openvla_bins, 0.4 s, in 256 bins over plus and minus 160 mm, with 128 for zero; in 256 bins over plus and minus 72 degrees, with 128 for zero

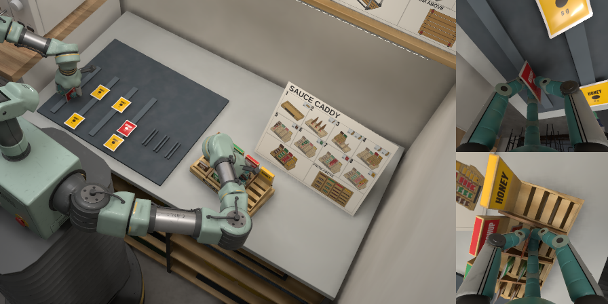R 48 93 1726, 33 45 83, -75 66 -6, 1, tips 0 -12 147, 7 2 147, -4 5 145. L -592 -221 1914, -23 45 86, 82 56 -7, 0, tips 0 13 145, 5 -1 145, -5 -2 145. Base. Camera 1575, 9 -54 -84

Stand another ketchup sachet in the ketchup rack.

131 128 123 126 129 126 0 128 128 128 128 128 128 128 128 128 128 128 128 128 128 128 38 128 128 128 128 128 128 128 128 128 128 128 128
